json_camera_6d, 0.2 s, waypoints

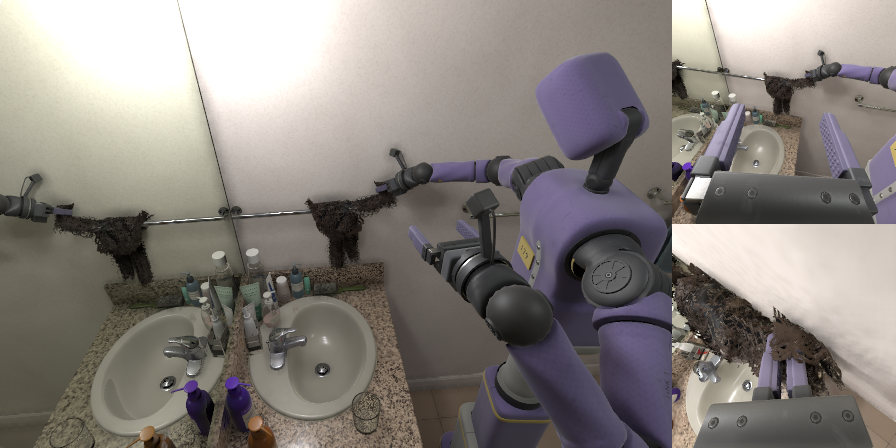R 152 -120 1264, -64 20 74, 69 -28 67, 5. L 153 11 546, -24 -49 84, 97 -11 21, 68. Camera 1923, -5 -82 -57
{"right": {"position": [0.152, -0.120, 1.264], "rotation": [-0.338, -0.940, -0.042, 0.686, -0.276, 0.673], "gripper": 0.005}, "left": {"position": [0.153, 0.011, 0.546], "rotation": [0.008, -0.866, -0.500, 0.971, -0.113, 0.211], "gripper": 0.068}}

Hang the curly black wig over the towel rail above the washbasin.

{"right": {"position": [0.140, -0.123, 1.261], "rotation": [-0.339, -0.940, -0.043, 0.686, -0.278, 0.673], "gripper": 0.004}, "left": {"position": [0.153, 0.011, 0.546], "rotation": [0.011, -0.865, -0.501, 0.970, -0.112, 0.214], "gripper": 0.068}}
